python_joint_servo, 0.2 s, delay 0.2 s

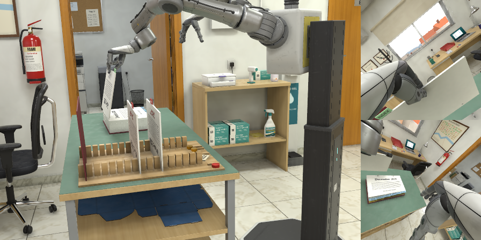R joints 102 32 -61 96 -111 99 -98, 558 76 1283, 0 0 -100, 100 0 0, 104, tips 9 -10 133, 25 112 135, 7 113 135, -11 113 131. L joints 102 66 -112 83 -129 70 -78, 756 466 1158, 24 29 -93, -59 -71 -38, 0, tips 17 -44 134, 18 -58 136, 7 -49 68, -11 -46 60. Torso joints 829. Base. Camera -584 1764 1333, 57 -79 -23, -81 -58 -3
right.servo_j([1.773, 0.555, -1.068, 1.678, -1.933, 1.732, -1.716])
right.gripper.move(0.104)
right.move_thumb(0.009, -0.010, 0.133)
right.move_index(0.025, 0.112, 0.135)
right.move_middle(0.007, 0.113, 0.135)
right.move_ring(-0.011, 0.113, 0.131)
left.servo_j([1.779, 1.146, -1.948, 1.445, -2.243, 1.225, -1.365])
left.gripper.move(0.000)
left.move_thumb(0.017, -0.044, 0.134)
left.move_index(0.018, -0.058, 0.136)
left.move_middle(0.007, -0.049, 0.068)
left.move_ring(-0.011, -0.046, 0.060)
torso.move(0.829)
base.move(0.000, 0.000, 0.000)

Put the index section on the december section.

right.servo_j([1.772, 0.554, -1.069, 1.682, -1.934, 1.732, -1.712])
left.servo_j([1.771, 0.832, -1.980, 1.367, -2.412, 1.458, -1.125])
left.move_thumb(0.023, -0.078, 0.116)
left.move_index(0.025, -0.023, 0.116)
left.move_middle(0.007, -0.049, 0.067)
left.move_ring(-0.011, -0.046, 0.061)
torso.move(0.831)
